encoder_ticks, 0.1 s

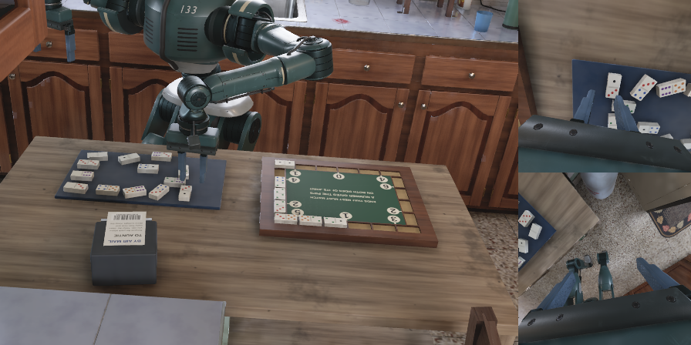R joints 120 53 -97 119 -66 97 -114, 364 -203 1063, 0 0 -100, 0 -100 0, 110. L joints 103 58 -110 98 -84 81 60, 470 312 906, -1 0 -100, 36 -93 0, 35. Torso joints 352. Base. Camera 1523 1001 1647, -78 -38 -50, -48 88 7
3419,2654,946,3397,1301,3150,747,110,3225,2706,794,3165,1095,2967,2727,35,352,0,0,2048

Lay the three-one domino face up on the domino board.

3419,2655,946,3397,1301,3149,746,110,3207,2671,795,3127,1091,2950,2793,35,352,0,0,2048
